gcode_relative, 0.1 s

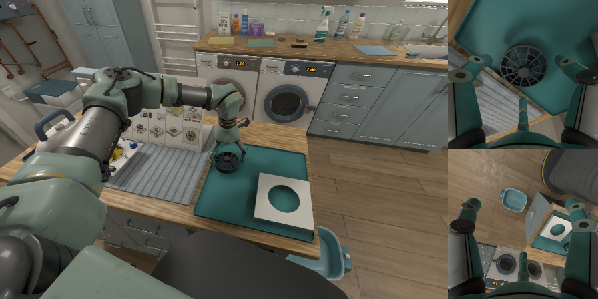R 369 -370 338, 0 0 -100, 0 100 0, 142, tips 0 -82 147, 71 41 147, -71 41 147. L 553 203 53, 0 0 -100, -6 -100 0, 114, tips 0 65 147, 56 -32 147, -56 -33 146. Base. Head 22 45. Camera 101 29 569, 65 27 -71, 38 -93 0

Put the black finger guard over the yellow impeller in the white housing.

T2 G91 G1 X0.0 Y-0.1 Z-5.3 A-0.3 B-0.6 C1.5 S114.6
